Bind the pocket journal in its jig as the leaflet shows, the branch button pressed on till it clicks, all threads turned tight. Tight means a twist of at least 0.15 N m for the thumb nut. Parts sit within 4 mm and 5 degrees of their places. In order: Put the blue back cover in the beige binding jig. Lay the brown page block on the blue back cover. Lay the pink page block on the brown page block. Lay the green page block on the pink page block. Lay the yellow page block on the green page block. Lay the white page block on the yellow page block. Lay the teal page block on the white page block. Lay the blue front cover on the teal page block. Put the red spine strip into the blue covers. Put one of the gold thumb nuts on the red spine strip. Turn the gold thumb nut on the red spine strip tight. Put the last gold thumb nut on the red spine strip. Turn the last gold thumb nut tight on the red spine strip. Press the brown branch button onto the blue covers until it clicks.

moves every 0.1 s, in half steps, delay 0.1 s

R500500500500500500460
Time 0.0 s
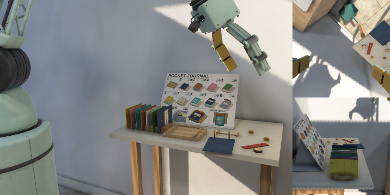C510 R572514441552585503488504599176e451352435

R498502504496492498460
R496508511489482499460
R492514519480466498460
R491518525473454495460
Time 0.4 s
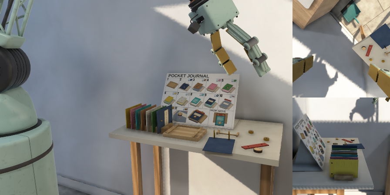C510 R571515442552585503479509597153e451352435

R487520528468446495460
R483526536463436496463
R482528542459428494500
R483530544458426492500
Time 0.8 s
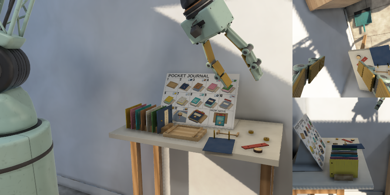C510 R569519449554584505442532574096e453353437

R481530543461426493500
R482530548460424491500
R482530548460422491500
R480532546461422490500
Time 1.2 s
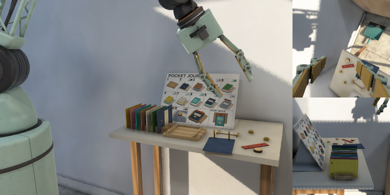C510 R565526458555583511417554513095e458355441

R480534546460420488500
R479534547462420487500
R480532546463420486500
R481534543463420486500
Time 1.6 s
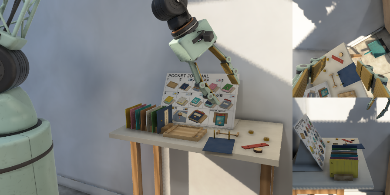C510 R561532467555582517429556457095e461357443

R480534546465418484500
R482532548468418482500
R480534546470420481500
R479532545471422480500
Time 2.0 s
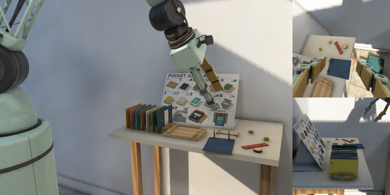C510 R557538476552581527476544414095e468360446

R481532543474424480500
R481532543474422477500
R479532545475420474500
R480532546476422473500
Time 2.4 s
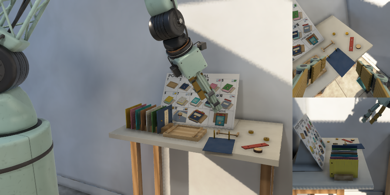C510 R553545486547580538534523409095e475365447

R482530542482426474500
R488526533487442480500
R492516519492462486500
R495506509498482494500
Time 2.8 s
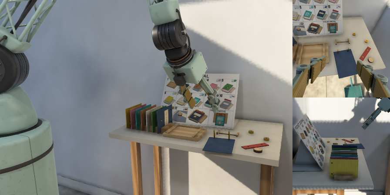C510 R550551494541578547575501433095e483371448

R500502503502494499500
hold
hold
R500500500500500500500
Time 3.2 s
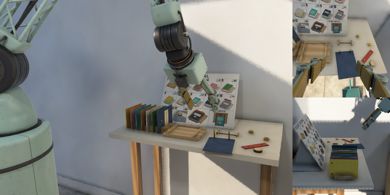C510 R549551495539578549578500437095e485372448

hold
R500500503 B499500500
R502500506 B497500500
R505500506 B496500500
R506500508 B495500500
R505500509 B494500500
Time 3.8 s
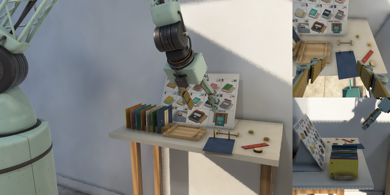C510 R549551495539578549578500438095e485372448

R504500512 B493500500
R507500512 B492500500
R510500515 B492500500
R511500517 B491500500
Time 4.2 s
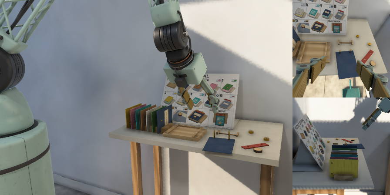C510 R549552495539578549578500438095e484372447

R512500519 B490500500
R511500520 B488500500
R511498520 B487500500
R513498523 B487500500
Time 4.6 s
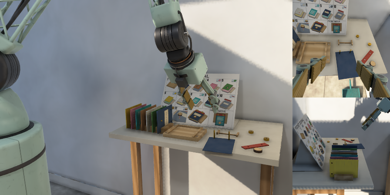C510 R550552495539578549578500438095e482373446

R516500523 B486500500
R514500524 B486500500
R513500526 B485500500
R515500529 B485500499
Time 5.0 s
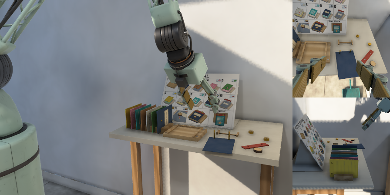C510 R549551495539578549578500438095e480374444

R517500528 B484500500
R517498528 B483500500
R518498529 B483500500
R518500529 B483500500
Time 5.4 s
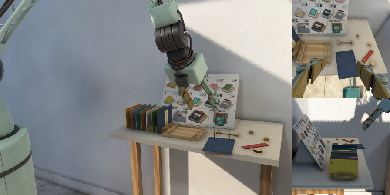C510 R550552495539578549578500438095e477375442

R516500530 B483500500
R516500530 B482500500
R516498530 B482500500
R518500529 B482500500
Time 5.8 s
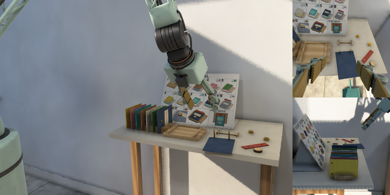C510 R550551495539578549578500438095e474376440

R518498532 B482500500
R518500532 B482500500
R518498529 B482500499
R518498529 B483500499
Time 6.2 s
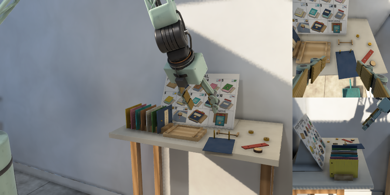C510 R550551495539578549578500438095e470378436

R516500530 B483500500
R516500530 B483500500
R517500528 B483500500
R517498528 B484500500
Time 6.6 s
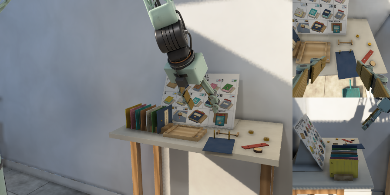C510 R550552494539578549578500437095e467380433

R517500528 B484500500
R515500526 B485500500
R514498524 B486500500
R513500523 B486500500
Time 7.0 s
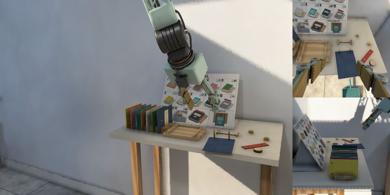C510 R550551494539578549578500437095e465381431

R513500523 B487500500
R513498520 B488500500
R512500521 B489500500
R509502518 B489500500
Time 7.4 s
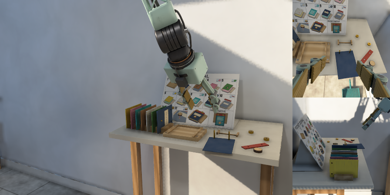C510 R550551494539578549578500437095e463383429

R510498515 B490500500
R510498515 B491500500
R508498514 B492500500
R506500511 B493500500
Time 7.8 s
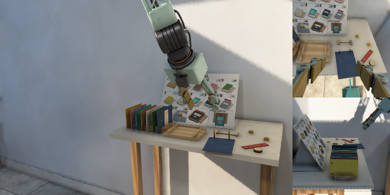C510 R550551494539578549578500437095e462384428

R506500508 B494500500
R506500508 B495500500
R505500506 B496500500
R502498506
